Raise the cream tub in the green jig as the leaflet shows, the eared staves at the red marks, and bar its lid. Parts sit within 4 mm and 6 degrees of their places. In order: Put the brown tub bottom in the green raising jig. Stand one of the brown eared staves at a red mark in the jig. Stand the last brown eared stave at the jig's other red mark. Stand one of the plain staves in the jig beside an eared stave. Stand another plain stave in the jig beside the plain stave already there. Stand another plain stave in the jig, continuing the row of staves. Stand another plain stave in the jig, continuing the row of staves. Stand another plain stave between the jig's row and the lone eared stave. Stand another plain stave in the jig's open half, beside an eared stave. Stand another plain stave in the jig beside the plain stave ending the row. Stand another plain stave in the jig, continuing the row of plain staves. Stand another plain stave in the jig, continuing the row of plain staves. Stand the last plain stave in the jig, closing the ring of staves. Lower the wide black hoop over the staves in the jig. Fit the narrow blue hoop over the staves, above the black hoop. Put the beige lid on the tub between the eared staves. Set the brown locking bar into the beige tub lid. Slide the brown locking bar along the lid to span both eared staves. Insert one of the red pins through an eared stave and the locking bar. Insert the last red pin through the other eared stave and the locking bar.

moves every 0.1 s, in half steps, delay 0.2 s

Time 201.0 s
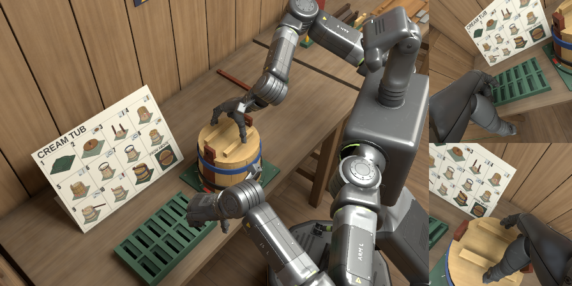C548 R501725472487598486425499567096t515488623i524606624m506607625r490540566l479539559e556665534 L486725391499600501588501453059t515504624i515403626m506456574r490460566l479461560e553696319

hold
hold
R502498502
hold
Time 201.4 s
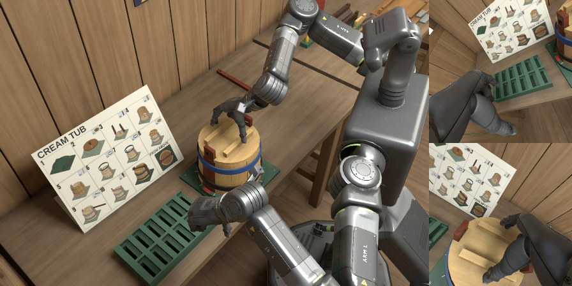C548 R501725472487598486425499567096t515488623i524606624m506607625r490540566l479539559e556665534 L486723388500600500589500454059t515504624i515403626m506456574r490460566l479461560e555697319

hold
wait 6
Ri498500500m500491500
Ri495500500m499465493
Ri493500500m499445471
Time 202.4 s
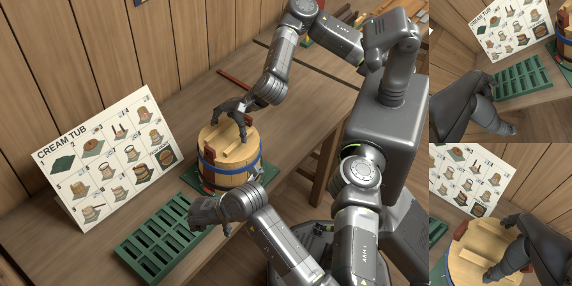C548 R501725472487598486425499567096t515488623i524606624m506606625r490540566l479539559e556665534 L486723388500600500589500454059t515504624i515403626m506456574r490460566l479461560e555697319

Ri494499500m500452456
Ri496499500m501476464
Rm501493482
Rm501498493
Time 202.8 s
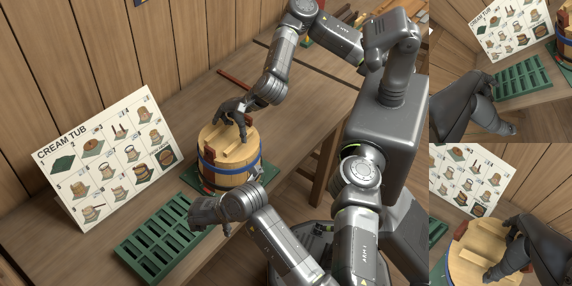C548 R501725472487598486425499567073t515488623i516606624m505546589r490540566l479539559e556665534 L486723388500600500589500454059t515504624i515403626m506456574r490460566l479461560e555697319

Rm500500494
hold
R501498510500504500500t500509502i500497501m500500498
R502492540500516498500t500514502i500492502e511490513
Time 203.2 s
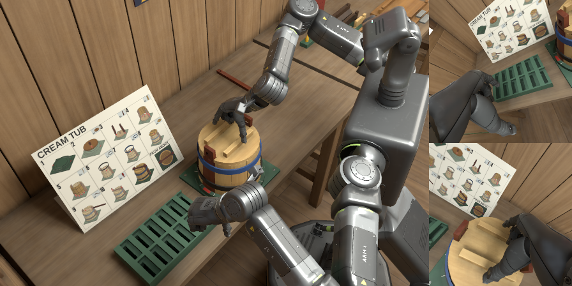C548 R501725472487598486425499567072t515488623i515606624m506544575r490540566l479539559e556665534 L486723388500600500589500454059t515504624i515403626m506456574r490460566l479461560e555697319

R503486576499532494500t500516501i500487501e520488526
R504484612499546492500t500511500i500486501e528492540
R506490634499556492500t500510500i500489500e533498549
R509504644499560492500t499512500i500488500e535504553
